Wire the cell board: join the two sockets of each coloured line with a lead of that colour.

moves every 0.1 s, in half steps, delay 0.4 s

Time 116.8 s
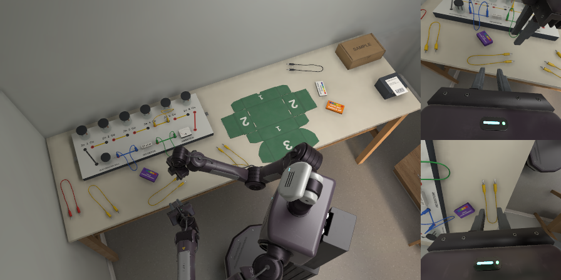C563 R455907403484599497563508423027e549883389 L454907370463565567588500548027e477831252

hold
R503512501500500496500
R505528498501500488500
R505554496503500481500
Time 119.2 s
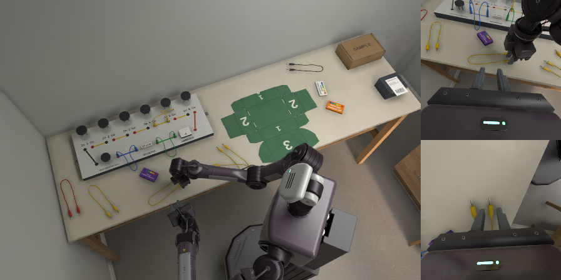C563 R460939404501600500563499422027e550884391 L455906369463564567588500548027e477830251

hold
hold
hold
R503488501
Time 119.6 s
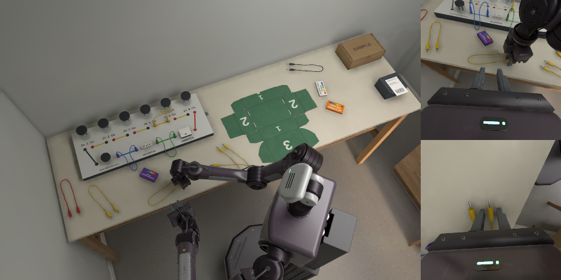C563 R460940404500600500563500422014e550884391 L455906369463564567588500548027e477830251

R503474501500498500500
R507446506500488500500
R512422512500470500500
R521420523500440500500
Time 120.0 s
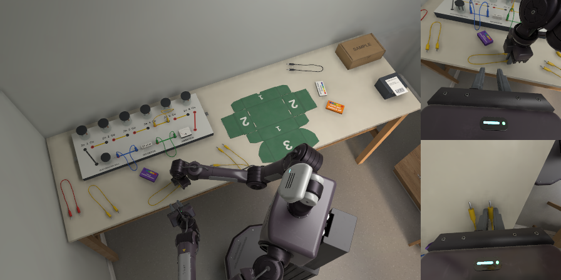C563 R460940404500600500563500422011e550884391 L455906369463564567588500548027e477830251

R526436534500414500500
R525464541499400498500
R518486547499396498500
R510496548500396500500
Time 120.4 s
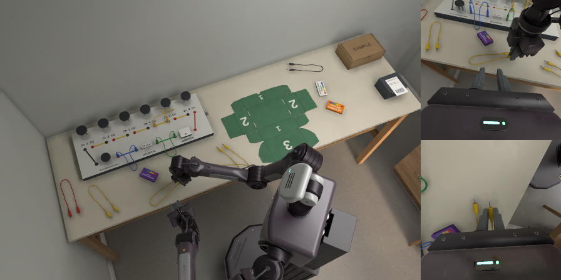C563 R461927406500600500576500435011e551884391 L455906369463564567588500548027e477830251

R503502547500396500500
R496516541500400500500
R492532536501408502500
R493554525501436502500
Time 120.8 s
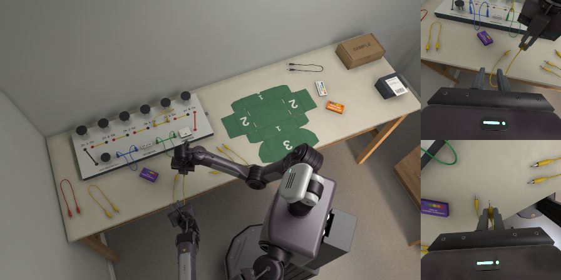C563 R466920415500600500600500506011e549883391 L455906369463564567588500548027e477830251

R497568512498466501500
R502564504498486501500
R503552501
R504532498501500502500
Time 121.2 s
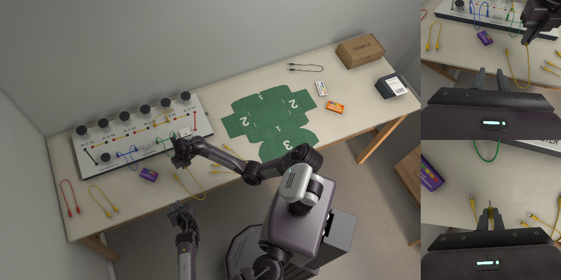C563 R464926424500600500571500571011e546880398 L455906369463564567588500548027e477830251

R504512498501500502510
R504502498500500500504
R502498499
hold
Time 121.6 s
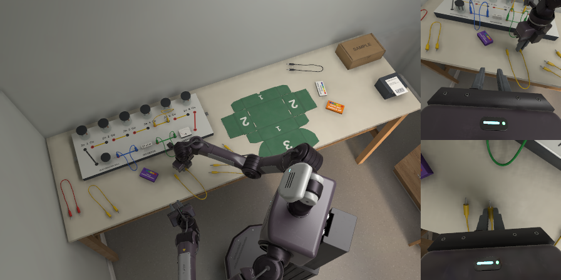C563 R463939425500600500563500578011e548880403 L455906369463564567588500548027e477830251

R503498501501500502500
R503498501506500508500
R503496503514500516500e536524502
R502494505526502530500
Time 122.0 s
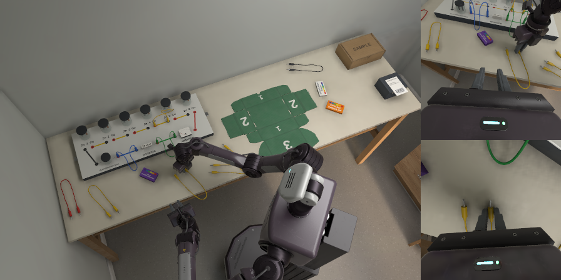C563 R463940425500600500563500578021e547880403 L455906369463564567588500548027e477830251

R500492504537502545500
R502494499539498548500e604510585
R503496497536498547500e584486592
R500498496533498544500e554470583
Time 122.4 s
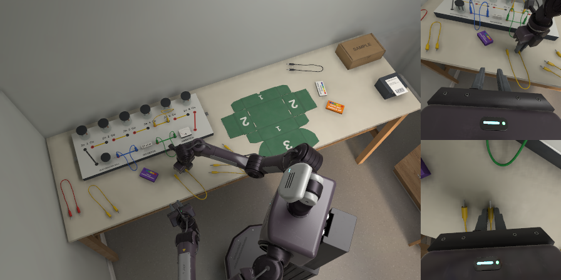C563 R463940426491599508563500577015e557885405 L455907369463564567588500548027e477831251

R500500496531498541500e522466565
R502498499529500535500
R504498500519502522500
R504498500509500509485
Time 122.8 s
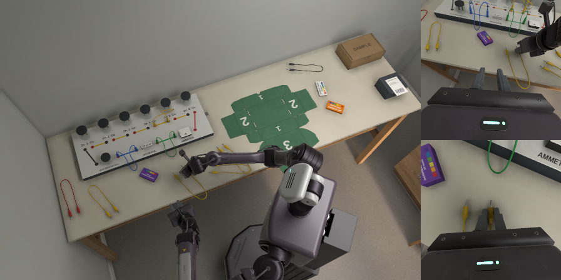C563 R463938425457583535563500577015e576883424 L455906369463564567588500548027e477830251

R504500498502500504500
hold
R502498499500500500500
hold
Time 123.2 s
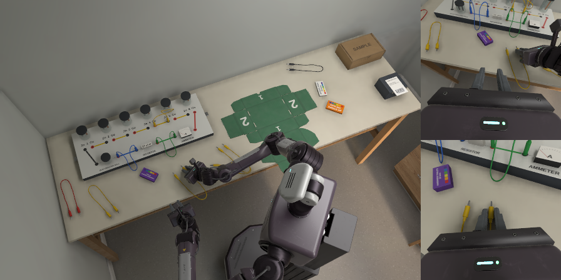C563 R463938425441565548563500578015e576878432 L455907369463564567588500548027e477831251

hold
hold
hold
hold
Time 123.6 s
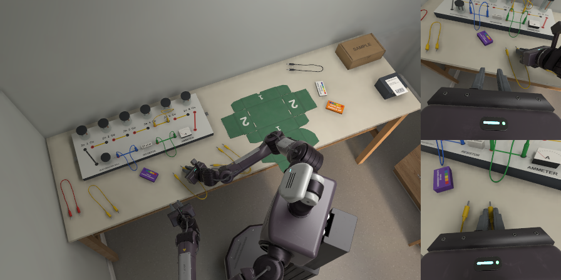C563 R463938425440564548563500578010e576878432 L455906369463564567588500548027e477831251

hold
hold
R501500497
R500500496
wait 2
R502488499
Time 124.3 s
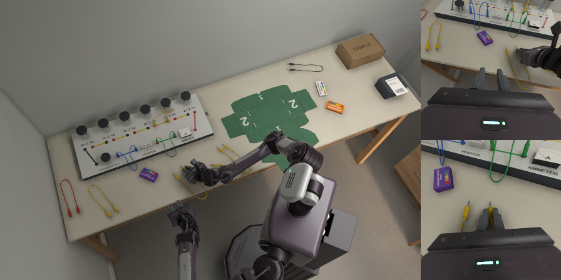C563 R463938425441564548563500578010e576878432 L455906369463564567588500548027e477831251

R502472499
R503440501 L503498501
R506420504498500501500e516494511 L505500506500496500500
R517430514492492501500e551504506 L516506530498486501500
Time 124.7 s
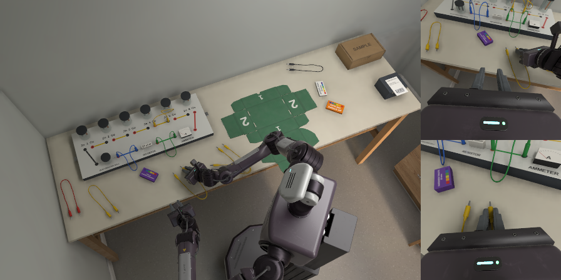C563 R463938425441564548563500578010e575878431 L455906369463564567588500548027e477831251

R533454529485482505500e586508506 L527512556497476499503
R550482548480474509500e607496509 L535516579497468499500
R563504557475470509500e607476518 L537520589498464501500
R559512548475474507500 L541522593501462502500
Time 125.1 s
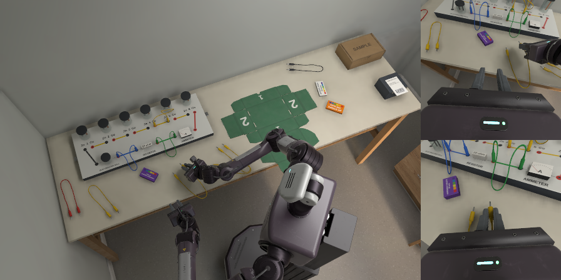C563 R464925425440565546562502578010e581877434 L455907370461565566586500551027e476832255

R540508530480480504500 L543528597501460502500
R521502513490488502500 L534538577501466502500
L522550545501478502500
L510552517503488501500
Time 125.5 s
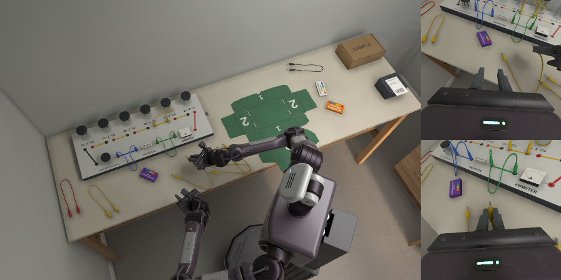C563 R475922436429567523545518587010e604872438 L462911388447565554571500570030e473843282

L503546503
L501532497
L501514497
L502504499
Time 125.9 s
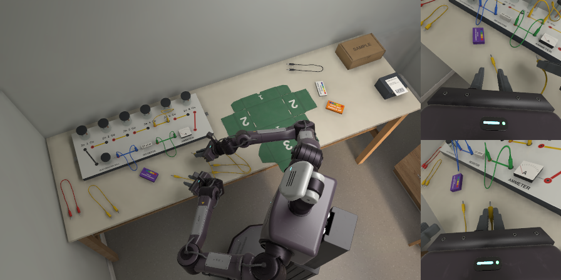C563 R479923439427567513538525589010e607869440 L469919403436565541555501584030e480854299

hold
hold
hold
R501498497
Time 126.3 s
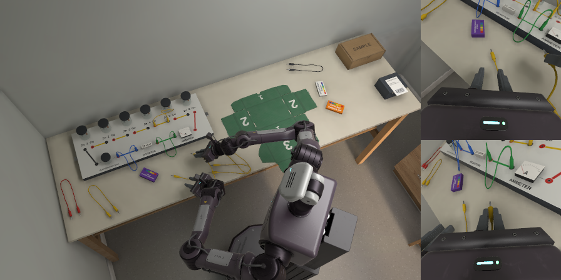C563 R478923438427567513539525589010e607869440 L469927403435564541553500585030e481855303

L500498496
R499498498 L499498494
L499498494
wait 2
L499500503
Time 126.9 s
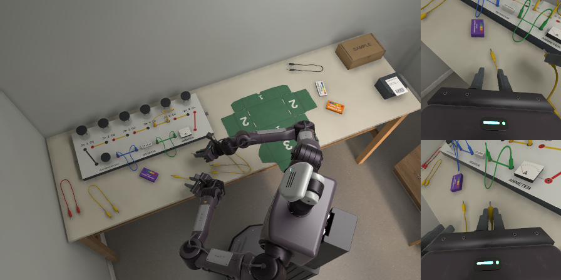C563 R479923439427567513539525589010e606869440 L469927403435564541553500585030e481855302

L493502510
L482510519
L468520527
L459528531
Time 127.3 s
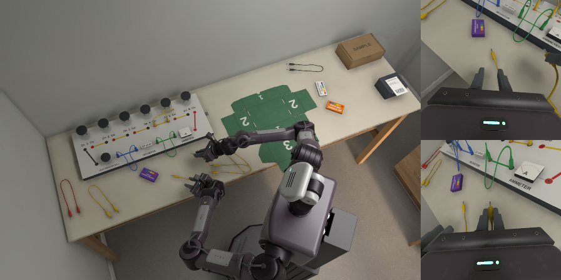C563 R478923439427567513539525589010e606869440 L468927403435564541553500585030e481854303

L454532529
L457532526500500500500
L463526521
L477516512
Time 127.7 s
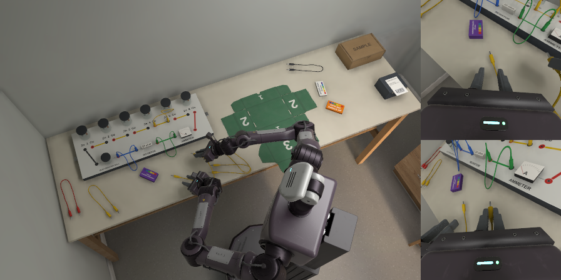C563 R478923439427567513539524589010e606869440 L464930407435564541553500585030e482854307

L488508503
hold
hold
L501498497500500500470
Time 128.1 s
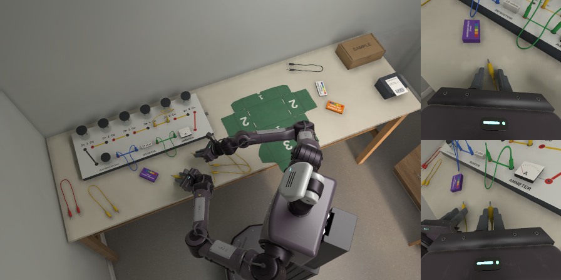C563 R478923439427567513539525589010e606869440 L454937414435564540553500585030e487855314

hold
hold
hold
hold
hold
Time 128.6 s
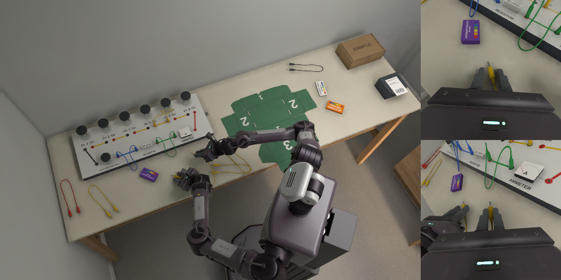C563 R478923439427567513539525589010e606869440 L453938415435564541553500585030e487856315

hold
hold
L501488497
L501470497
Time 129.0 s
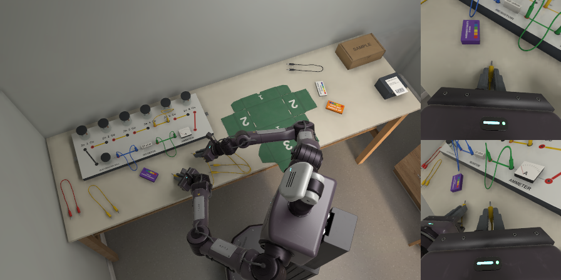C563 R478923439427567513539525589010e606869440 L453938415435564540553500585011e487856315

L501440497
R500498496498502501500 L498418496504498498500
R498492490486516502500 L493422494515488489500
R495486483469534503500 L485436491527478477500
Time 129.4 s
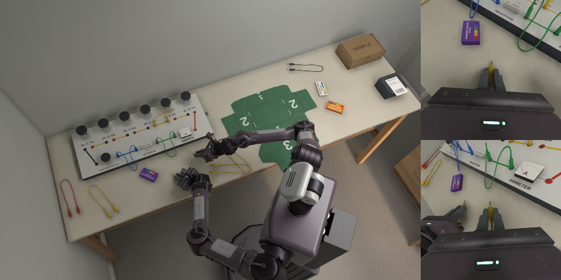C563 R478923439427567513539525589010e606869440 L453935415435564541553500585011e486855314

R491478471449552508500 L475452487541464464500
R486470464436568509500e479560439 L465466485553452452500
R485466461432574510500e468568422 L460470483555448447500
R484466459431576511500e463566411 L459468481554448445500
